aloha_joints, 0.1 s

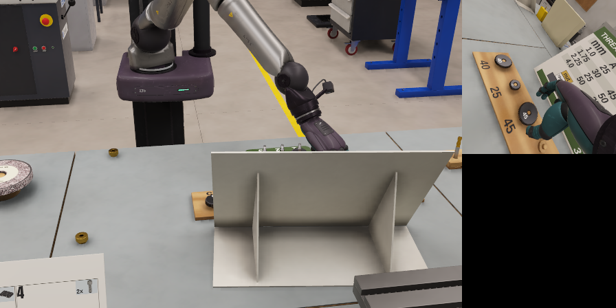R joints -31 52 9 76 -22 16 16, 591 413 70, 1 1 -100, 80 59 1, 69, tips 15 5 124, 24 88 126, 6 89 125, -10 41 66, -22 39 60. Torso joints 715. Base. Camera 1657 86 699, -88 8 -47, 9 100 0
[-0.541, 0.905, 0.159, 1.319, -0.376, 0.276, 0.288, 0.72, 0.015, 0.005, 0.124, 0.024, 0.088, 0.126, 0.006, 0.089, 0.125, -0.010, 0.041, 0.066, -0.022, 0.039, 0.060, 0.715, 0.000, 0.000, 0.000]

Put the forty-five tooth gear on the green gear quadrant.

[-0.531, 0.920, 0.174, 1.299, -0.372, 0.297, 0.276, 0.72, 0.015, 0.005, 0.125, 0.024, 0.088, 0.126, 0.006, 0.089, 0.125, -0.010, 0.041, 0.066, -0.021, 0.039, 0.060, 0.715, 0.000, 0.000, 0.000]
